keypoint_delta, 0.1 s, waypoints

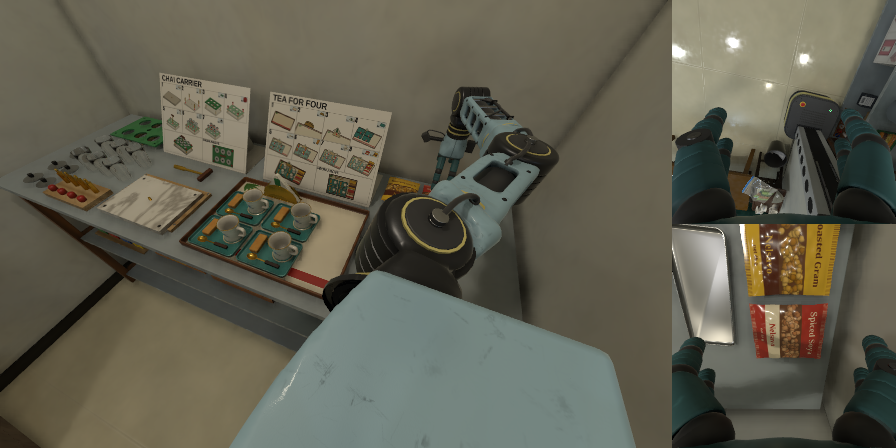R 332 480 624, 0 100 -1, 37 1 93, 112, tips 18 -82 121, 19 82 121, -19 82 121, -19 -82 121. L -403 367 -264, 0 100 0, 18 0 98, 112, tips 19 66 131, 19 -66 131, -19 -66 131, -19 66 131. Base. Head -67 49. Camera 1399, 0 75 66, 100 0 0

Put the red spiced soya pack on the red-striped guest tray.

R508500505501501503500498503t500500500i500501499m500500500r500499499 L500500500 B500500500 E503500
